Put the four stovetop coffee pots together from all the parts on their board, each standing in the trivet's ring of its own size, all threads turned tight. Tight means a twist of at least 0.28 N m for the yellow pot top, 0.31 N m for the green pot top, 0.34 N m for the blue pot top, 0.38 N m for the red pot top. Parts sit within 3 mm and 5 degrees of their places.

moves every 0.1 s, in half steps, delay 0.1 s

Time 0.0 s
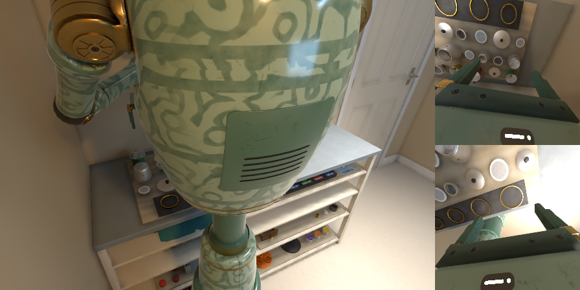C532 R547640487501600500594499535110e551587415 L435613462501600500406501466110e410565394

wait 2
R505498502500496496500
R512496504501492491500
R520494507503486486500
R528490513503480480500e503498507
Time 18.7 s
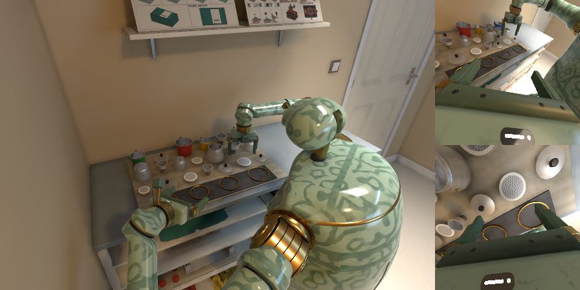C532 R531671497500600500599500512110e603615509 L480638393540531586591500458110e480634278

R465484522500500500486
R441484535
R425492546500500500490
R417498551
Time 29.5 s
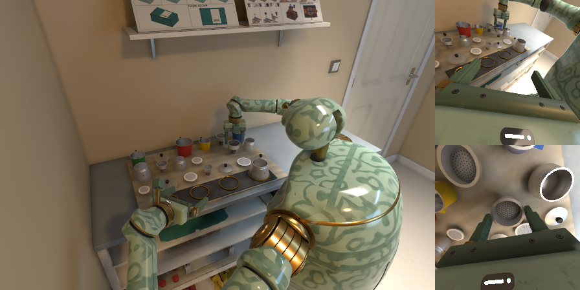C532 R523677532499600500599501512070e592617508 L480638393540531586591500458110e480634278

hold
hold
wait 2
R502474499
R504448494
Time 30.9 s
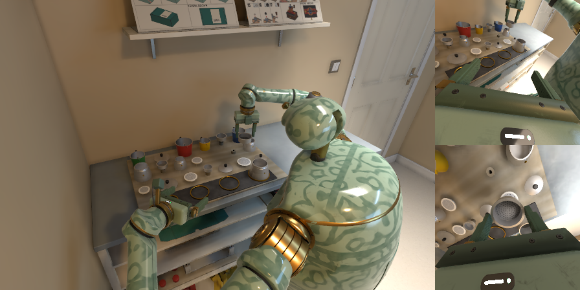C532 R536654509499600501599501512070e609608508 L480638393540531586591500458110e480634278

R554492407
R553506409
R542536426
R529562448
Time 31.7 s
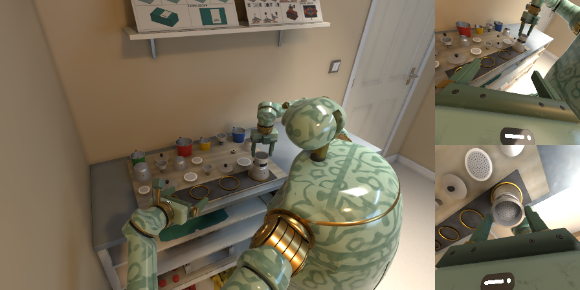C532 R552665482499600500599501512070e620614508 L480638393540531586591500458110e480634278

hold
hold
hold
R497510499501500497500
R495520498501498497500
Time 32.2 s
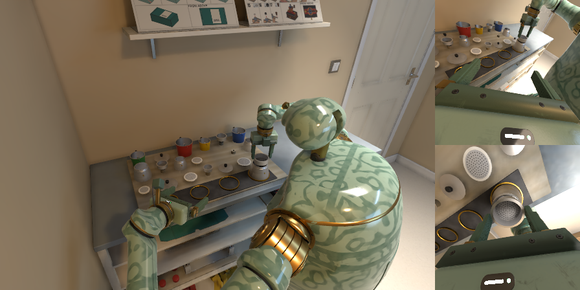C532 R552666482499600500599501512070e620614508 L480638393540531586591500458110e480634278

R496522500
R500516500
R500508500
R500502500
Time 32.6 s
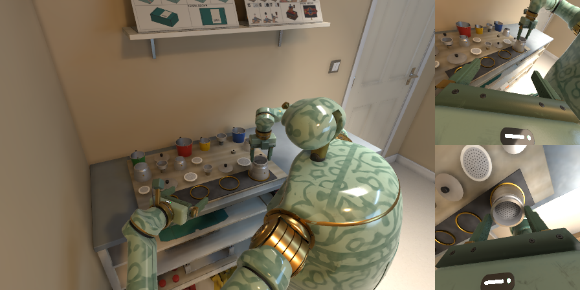C532 R551670482500600501599500513070e618615508 L479638393540531586591500458110e480634278

hold
hold
hold
R502508499
R502514499
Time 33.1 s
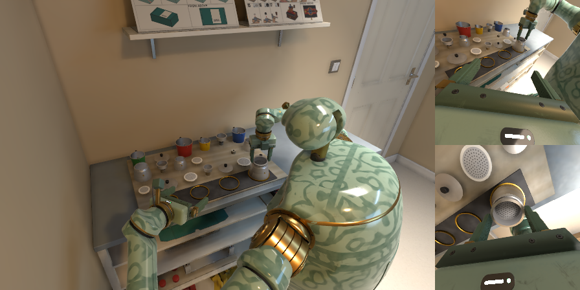C532 R551670482500600500599500513070e618616508 L480638393540531586591500458110e480634278

R503510501
R501502502500500500516
R500500500
hold
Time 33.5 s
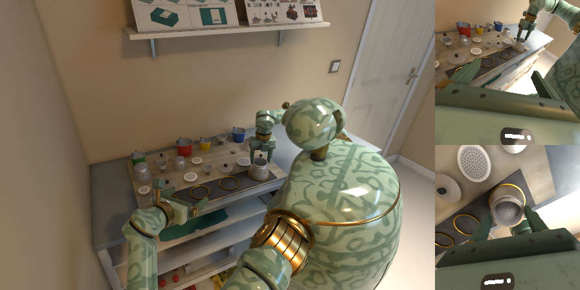C532 R551672482500600500599500513070e619616508 L480638393540531586591500458110e480634278

hold
R500498500
R500492500
R500486500
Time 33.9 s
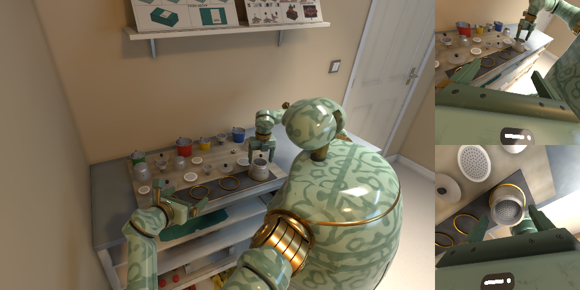C532 R551672482500600500599500513086e618616508 L480638393540531586591500458110e480634278

R502488499
hold
hold
hold
R496480506
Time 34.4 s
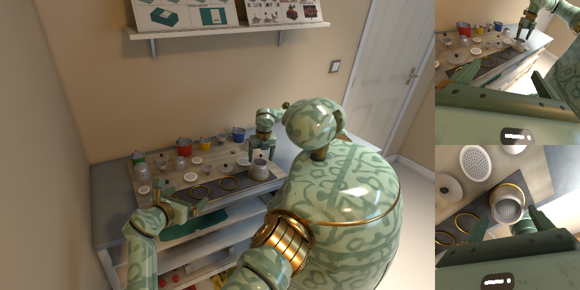C532 R551670482500600501599500513086e619616508 L480638393540531586591500458110e480634278

R487462518
R473476540
R458504563
R453532574 L500500500
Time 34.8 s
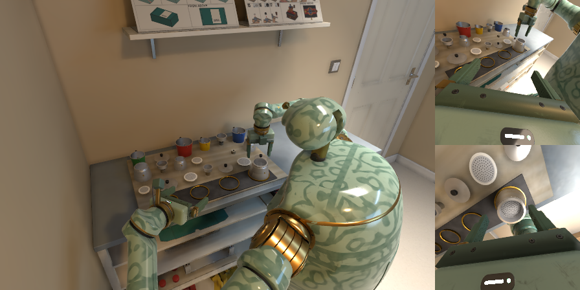C532 R548666487500600500599500513086e617614508 L480638393540531586591500458110e480634278

R456552570
R463564559
R469570548
R479562536
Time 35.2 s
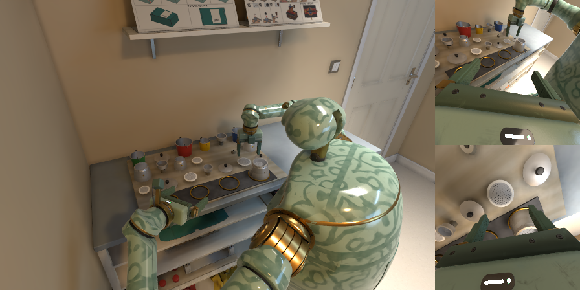C532 R538676501501600500599499513086e610617509 L480638393540531586591500458110e480634278

R489548521
R495528508
hold
hold
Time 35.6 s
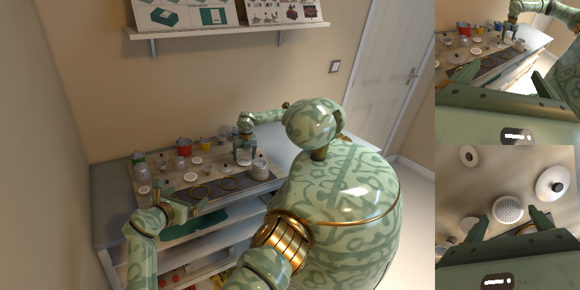C532 R535686507501600500599499513086e606621509 L480638393540531586591500458110e480634278

hold
hold
hold
R502506499
R504514499499500503500
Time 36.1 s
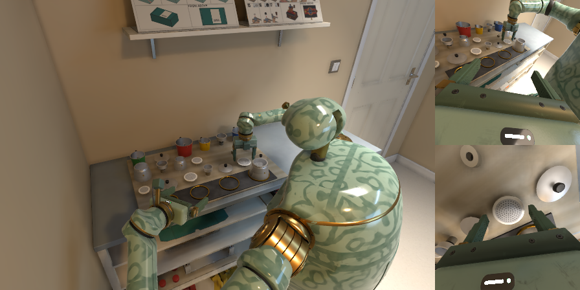C532 R535686507500600501599499513086e606621509 L480638393540531586591500458110e480634278

R504516499
R502512499
hold
hold
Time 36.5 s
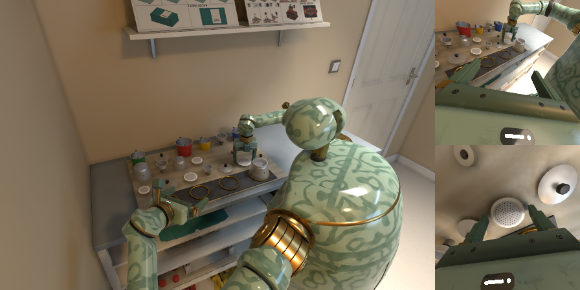C532 R536689506499600500599501513086e607622509 L480638393540531586591500458110e480634278

R502500499500500500460
R502500499500500500460
R500500500500500500460
R500500500500500500490
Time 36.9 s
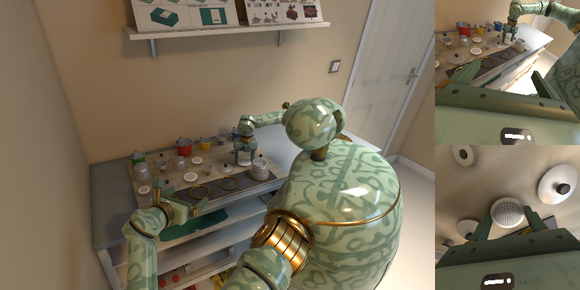C532 R536690506499600500599501513069e607623509 L480638393540531586591500458110e480634278

R500500500500500500490
R502500499500500500490
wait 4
R501478497
R502456495
R508434488
